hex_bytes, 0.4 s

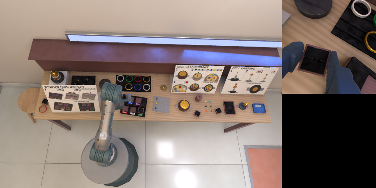R -148 1565 562, -14 83 54, 97 0 25, 48. Base. Camera 1630, 4 93 36, 100 -4 0

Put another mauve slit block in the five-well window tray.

564AE55D96DE80A9D28CD800800800
